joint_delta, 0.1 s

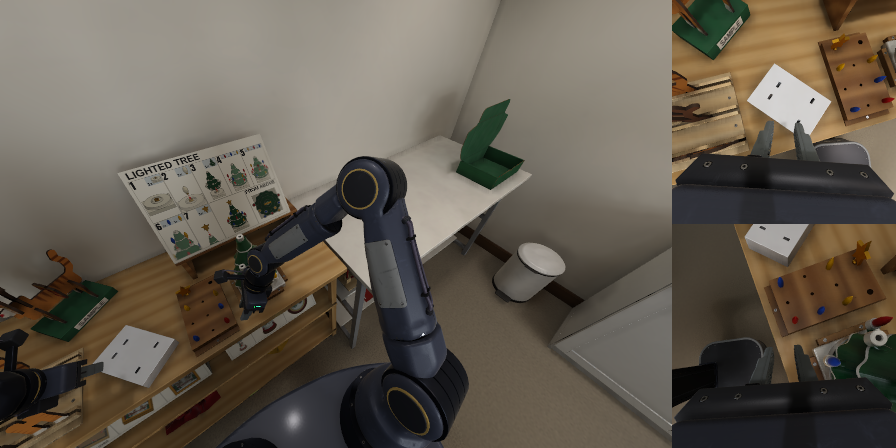R joints -17 48 13 105 -6 24 -56, 418 86 96, 2 47 -88, 100 -5 -1, 28. L joints 52 10 14 118 6 22 -57, 392 419 142, 44 -6 -90, -14 -99 0, 28. Torso joints 524. Base. Camera 46 -32 740, 64 -29 -71, -41 -91 0

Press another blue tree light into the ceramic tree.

R419556473445508480564500 L501500500500501500499500 B500500500
